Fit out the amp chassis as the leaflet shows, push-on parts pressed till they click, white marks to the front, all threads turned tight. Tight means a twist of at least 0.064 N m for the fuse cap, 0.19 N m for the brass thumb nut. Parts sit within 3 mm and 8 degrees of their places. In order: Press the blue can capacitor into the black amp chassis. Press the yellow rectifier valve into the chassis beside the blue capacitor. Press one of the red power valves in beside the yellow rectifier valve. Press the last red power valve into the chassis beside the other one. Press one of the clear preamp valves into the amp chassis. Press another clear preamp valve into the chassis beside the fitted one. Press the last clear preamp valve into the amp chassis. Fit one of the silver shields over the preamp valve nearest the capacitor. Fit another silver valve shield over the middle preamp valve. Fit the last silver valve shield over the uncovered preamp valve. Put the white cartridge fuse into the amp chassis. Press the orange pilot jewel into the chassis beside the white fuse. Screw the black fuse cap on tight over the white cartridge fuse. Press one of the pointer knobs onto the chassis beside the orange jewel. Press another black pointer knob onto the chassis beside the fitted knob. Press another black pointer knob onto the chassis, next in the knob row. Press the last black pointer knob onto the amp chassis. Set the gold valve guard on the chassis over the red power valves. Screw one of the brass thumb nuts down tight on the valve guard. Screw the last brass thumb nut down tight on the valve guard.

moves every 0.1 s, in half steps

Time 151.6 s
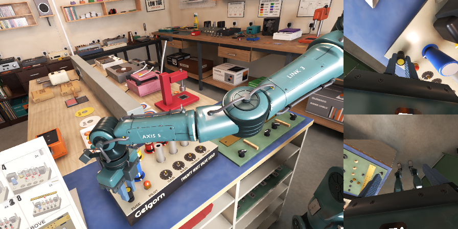C531 R681556455500600500598500478110e739514409 L455614337499600499549501587022e531552333

L498500501499612503500
L498500501501612502500
L498500501498612501500
L498500501499612503500
L498500501501614502500
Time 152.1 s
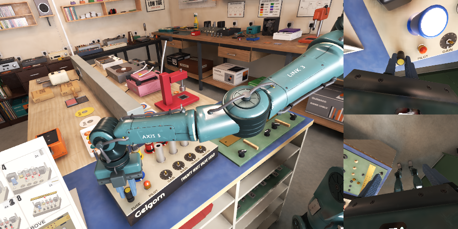C531 R681556455500600500598500479110e739514409 L455614337499600500600501503022e531551332

L498500501499612503500
L498500501499612503500
L498500501499612503500
L496498502501612502500
L496498502501608502500
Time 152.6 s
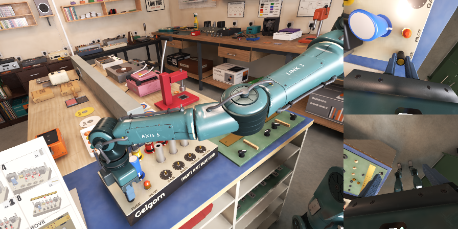C531 R681556455500600500598500478110e739514409 L455614337500600500556500417022e530550332

L496498502501590502500
L496498502502568504500
L496498502502538504500
L496498502501514502500
hold
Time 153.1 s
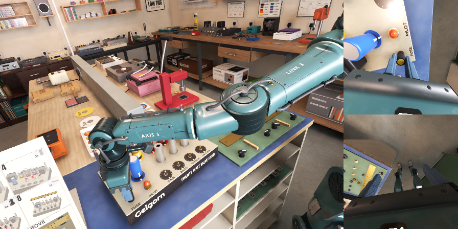C531 R681556455500600500598500478110e739514409 L455614337500600500517500401022e530550332

hold
L496500502501484502511
L496500502501464502500
L500502500500432500500e501500497
L501502497500402500500
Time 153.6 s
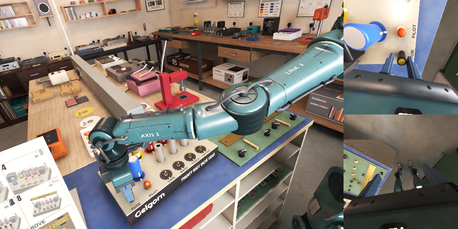C531 R681556455500600500598500478110e739514409 L455614337499600500542501409033e530550332

L501500497500388500500
L500500500500386500500
L500502500499386498500
L500502500499386498500
L502500499499388498500e499496503
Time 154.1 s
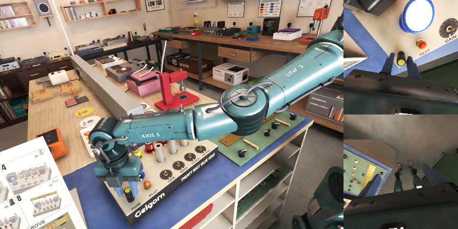C531 R681556455500600500598500478110e739514409 L455614337499600499600501499033e530551333

L502500499500386500500
L500500500500386500500
L500500500499386498500
L500500500499386498500
L501500502500388500500
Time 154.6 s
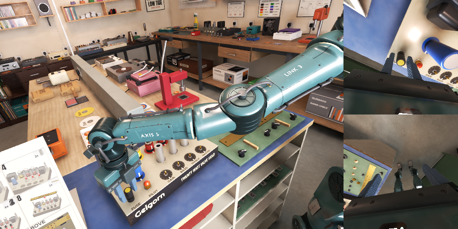C531 R681556455500600500598500478110e739514409 L455614337500600499552501585033e530551334

L502500499500388500500
L502500499499386498500
L500500500499386498500
L499500503499386498500
L500502500500384500500
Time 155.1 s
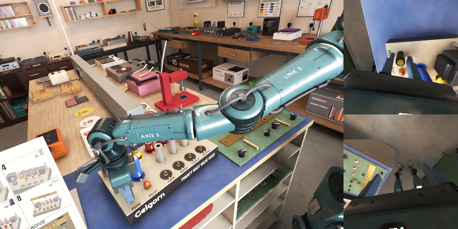C531 R681556455500600500598500478110e739514409 L455614337501600500454501589033e530552336

L500500500500386500500
L502500499499386498500e501500497
L501500502499386498500
L500500500497386499500
L500500500500386500500
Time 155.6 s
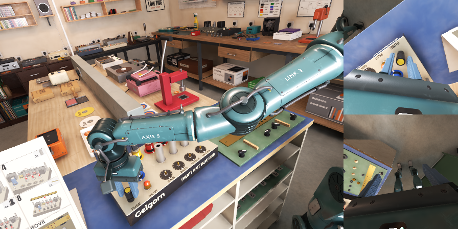C531 R681556455500600500598500478110e739514409 L455614337501600500401501516033e530553336

L500502500500386500500
L500502500499386498500
L498500501499386498500
L500500500498390501500
L500500500498408501500
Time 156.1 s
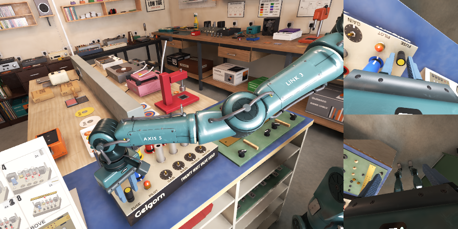C531 R681556455500600500598500478110e739514409 L455614337499600501442500418033e531556336

L500500500500436500478
L500500500500486500500
L500500500500536500500e498490496
L501500502500578500500
L500500500500600500500
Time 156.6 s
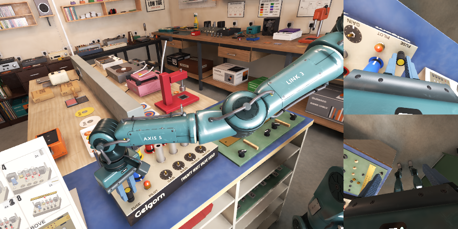C531 R681556455500600500598500479110e739514409 L455614337499600501428500431022e531555336

L500500500502610499500
L500500500502612499500
L500500500501614502500
L500498500503612501500
L500498500502612499500
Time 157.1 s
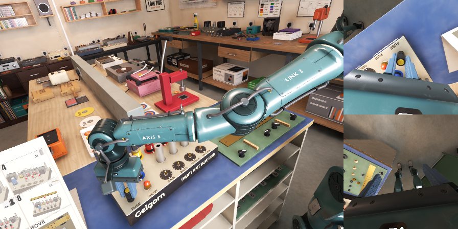C531 R681556455500600500598500478110e739514409 L455614337501600501403501525022e530554336

L500498500500612500500
L500498500501612502500
L498498501503612501500
L498498501501612502500e497490493
L498498501501612502500
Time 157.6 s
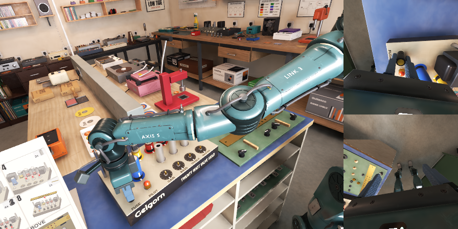C531 R681556455500600500598500478110e739514409 L455615337501600499471501596022e530552335

L498498501501612502500
L498498501501612502500
L498498501501612502500
L498496501501612502500
L498496501503612501500
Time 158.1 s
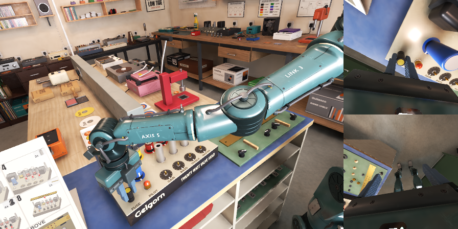C531 R681556455500600500598500478110e739514409 L455615337500600498566501575022e530552333

L498496501503614501500
L498496501501612502500
L498496501501612502500
L498496501501612502500
L498496501501612502500
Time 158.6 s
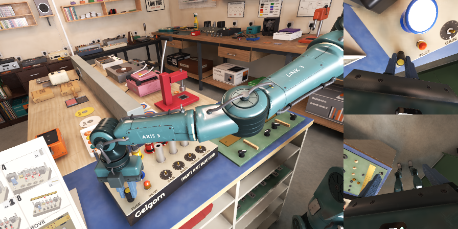C531 R681556455500600500598500478110e739514409 L455615337499600499599501483022e531551332

L498496501503612501500
L498496501503612501500
L498496501501614502500
L498496501501608502500e497488497
L498494501501592502500
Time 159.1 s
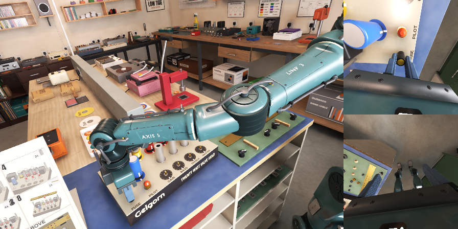C531 R681556455500600500598500479110e739514409 L455615337499600500540500408022e531550332

L498494501501568502500
L498494501503538501500
hold
hold
hold
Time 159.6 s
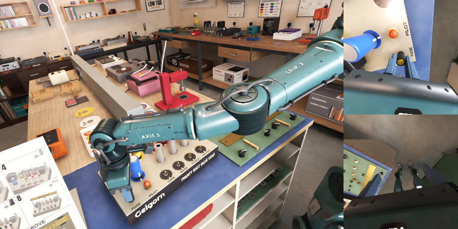C531 R681556455500600500598500478110e739514409 L455615337499600500517500401022e531549332

L498496501500484500511
L498498501500464500500
L498498501502430499500
L500502500502402499500
L500500500500388500500
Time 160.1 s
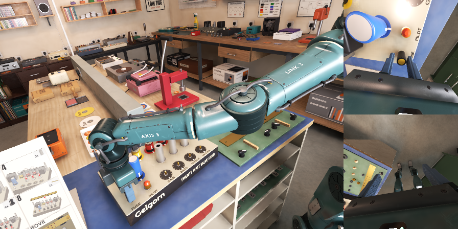C531 R681556455500600500598500478110e739514409 L455615337499600500567501426033e530549333

L502500499500386500500
L502500499500386500500
L502502499502386499500
L500500500502386499500
L500500500501386497500
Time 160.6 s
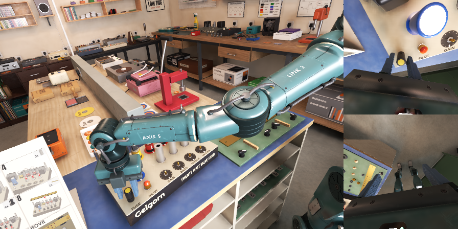C531 R681556455500600500598500478110e739514409 L455615337498600500598502520033e531551332

L500500500499386498500e497496503
L500500500499386498500
L501500497500386500500
L500500500502388499500
L500500500502386499500
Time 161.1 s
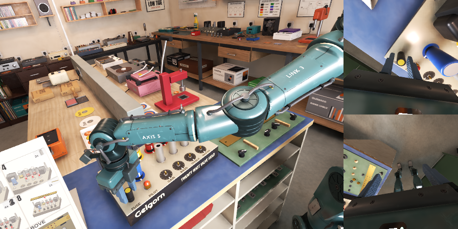C531 R681556455500600500598500478110e739514409 L455615337499600500543501590033e531552333

L501500502499386498500
L501500502499386498500
L500500500500386500500
L500500500500386500500
L500502500502386499500
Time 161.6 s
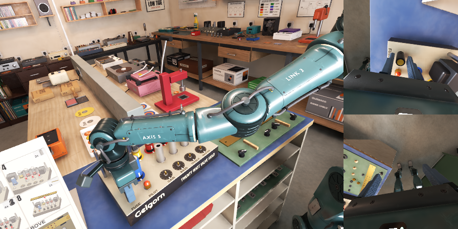C531 R681556455500600500598500478110e739514409 L455614337499600500436500577033e531553334

L500500500502388499500
L500500500499386498500
L501500502499386498500e501502502
L501500502500388500500
L499500498500386500500
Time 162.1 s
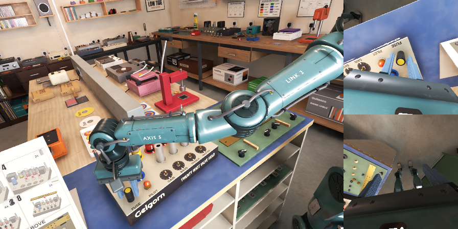C531 R681556455500600500598500479110e739514409 L455614337499600500401499485033e531555335

L500500500500386500500
L501502502499386498500
L500502500499390498500
L500500500500408500500
L500500500500434500478e503502497
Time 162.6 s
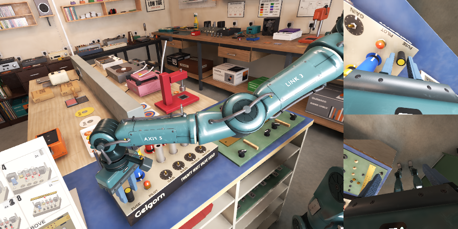C531 R681556455500600500598500478110e739514409 L455614337499600500453500412033e531557336

L500500500500486500500
L500500500500536500500
L500500500501578502500
L500498500501602502500
L500498500500610500500
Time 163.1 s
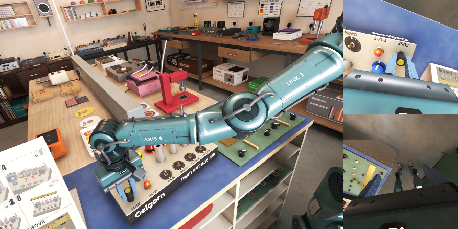C531 R681556455500600500598500478110e739514409 L455615337499600500415500447022e531556335

L500498500500610500500
L500498500501612502500
L500498500501614502500
L498498501501612502500
L498498501501610502500
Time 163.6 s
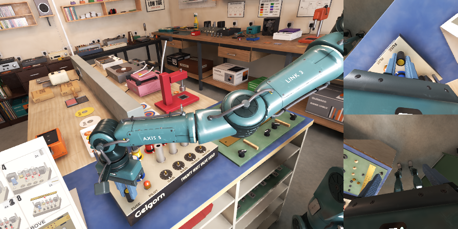C531 R681556455500600500598500478110e739514409 L455615337500600500410500544022e531555335

L498498501501612502500e500488494
L498498501501612502500
L498498501501612502500
L498496501501612502500
L498496501501614502500
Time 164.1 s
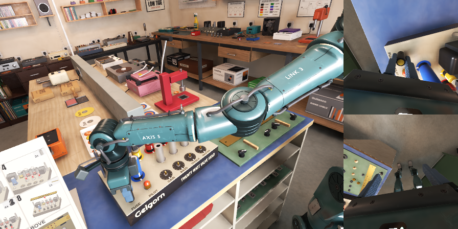C531 R681556455500600500598500479110e739514409 L455615337500600500490500599022e530553334

L498496501501614502500
L498496501501612502500
L498496501501606502500
L498496501501582502500
L498496501501556502500
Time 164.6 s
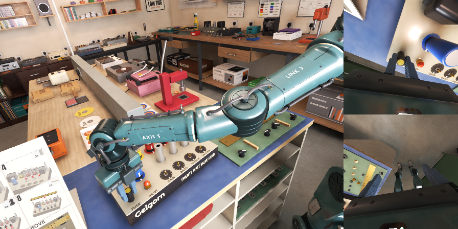C531 R681556455500600500598500478110e739514409 L455615337500600499570501571022e531552333

L496496502501540502500
L496496502501538502500
L496496502501538502500
L496496502503542501500
L496496502503566501500
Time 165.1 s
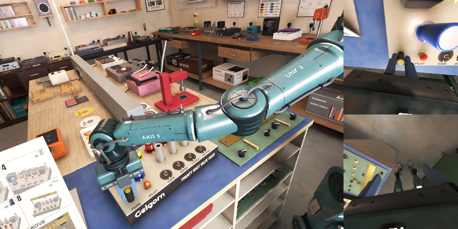C531 R681556455500600500598500478110e739514409 L455615337500600499592500540022e530552333

L496496502502594504500
L496496502502608504500e502490488
L496494502501610502500
L498494501501612502500
L498494501501612502500
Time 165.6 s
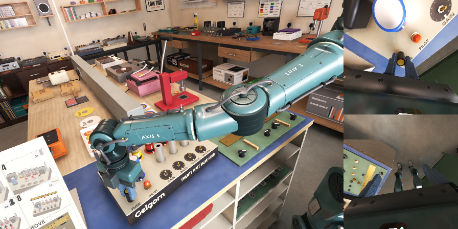C531 R681556455500600500598500478110e739514409 L455615337499600500584500446022e530550332

L498494501501612502500
L498494501501608502500
L498494501501592502500
L498494501501570502500
L498494501501538502500
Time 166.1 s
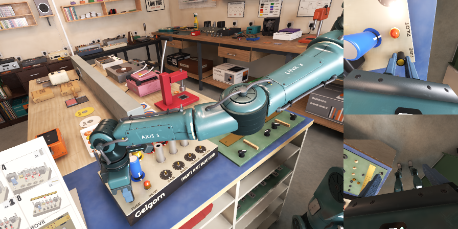C531 R681556455500600500598500478110e739514409 L455615337499600500519500402022e530550332

L498494501503514501500
hold
hold
L498496501501482502511
L498496501501462502500
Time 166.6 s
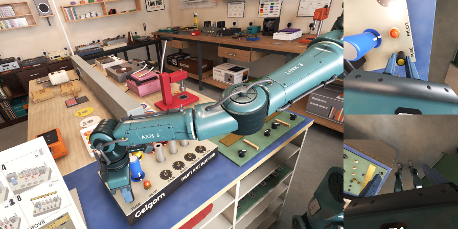C531 R681556455500600500598500479110e739514409 L455615337499600500520500402024e530550332

L500498500500434500500
L500502500500410500500
L500502500500396500500
L501500497500394500500
L502500499500396500500e497498499
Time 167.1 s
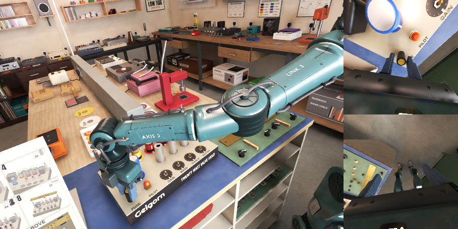C531 R681556455500600500598500479110e739514409 L455615337498600499589501454033e531551332

L500500500502396499500
L500500500500394500500
L500500500499394498500
L500500500499394498500
L500500500500396500500
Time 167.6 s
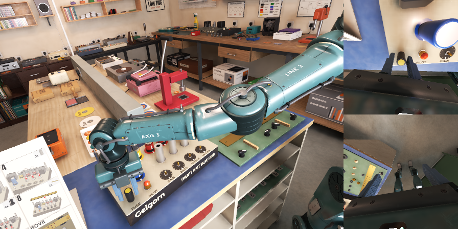C531 R681556455500600500598500478110e739514409 L455615337499600499589501546033e530551333

L501500502500396500500
L502500499500396500500
L500500500500394500500
L500500500500396500500
L501500502499412498500
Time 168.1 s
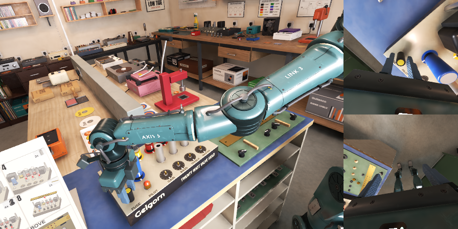C531 R681556455500600500598500478110e739514409 L455615337500600499524501597033e530552334

L501500502501438497478
L500500500500488500500
L499500498501536502500
L500500500501572502500
L500500500500592500500e500490494
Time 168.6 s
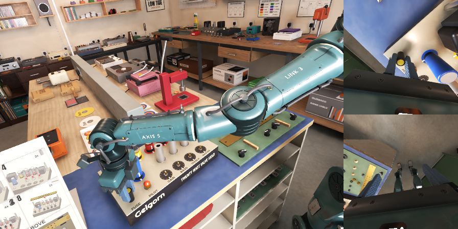C531 R681556455500600500598500478110e739514409 L455615337500600499533501594022e530552334

L500500500500598500500
L500500500501598502500
L500500500501600502500
L498500501500600500500
L497500499500592500500
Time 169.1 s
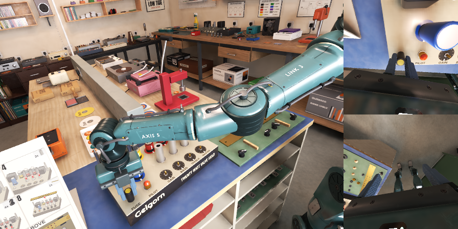C531 R681556455500600500598500478110e739514409 L455615337499600499594501533022e530551333

L497498499501584502500
L497498499501570502500
L498498501500558500500
L497498499500554500500
L497498499501550502500
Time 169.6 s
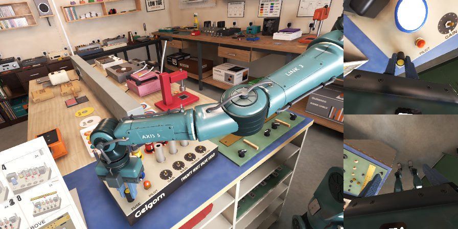C531 R681556455500600500598500478110e739514409 L455615337499600499597501476022e530551332

L497498499501538502500
L500500500500488500500
hold
hold
hold
hold
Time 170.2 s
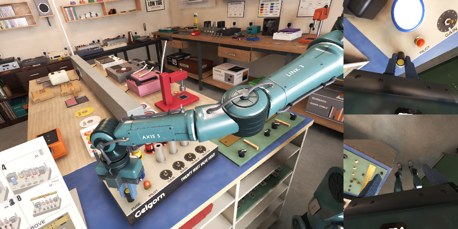C531 R681556455500600500598500479110e739514409 L455615337499600499597501476022e531551332

L500500500500516500500
L500500500500532500500
L500500500500540500500
L500500500500538500500
L500500500500526500500
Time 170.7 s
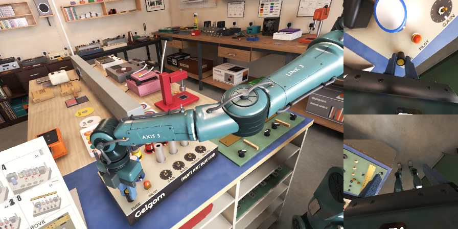C531 R681556455500600500598500478110e739514409 L455615337499600499588501453022e531551332

hold
hold
L500500500500502500510
L500498500500502500509
hold
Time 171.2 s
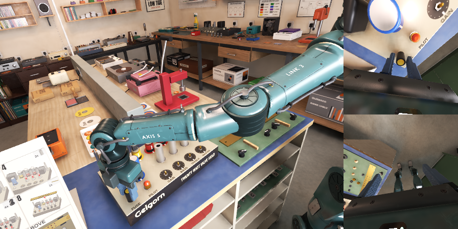C531 R681556455500600500598500478110e739514409 L455615337499600499586501449031e531551332

hold
hold
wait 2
L500478500
L499452503
L501424508500494500500
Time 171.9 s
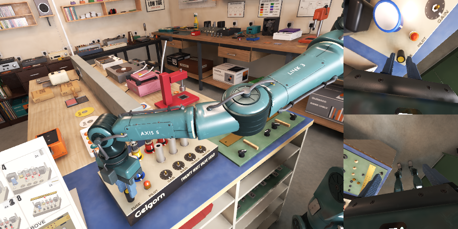C531 R681556455500600500598500478110e739514409 L455612337499600499586500449031e531549330

L507410521500486500500
L521420550500474500500
L538444575499462498500
L555472585499450498500
L568494584499442498500
